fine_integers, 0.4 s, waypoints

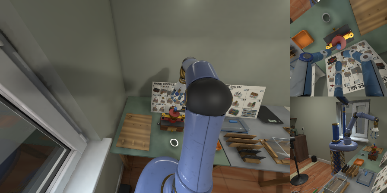R 506 -72 316, -1 1 -100, 91 42 -1, 33, tips 0 -30 145, 19 11 144, -19 11 144. Base. Head 0 42. Camera 24 151 783, 74 0 -67, 0 -100 0
50641,-7194,31573,-16808,-26384,-8,3285,0,-2976,14536,1895,1067,14421,-1901,1062,14423,0,0,0,2,7314

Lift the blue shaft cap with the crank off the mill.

50949,-7551,29692,-16930,-26387,-53,4049,0,-2858,14599,2531,1417,14694,-2538,1407,14695,30,42,-4,-13,7295
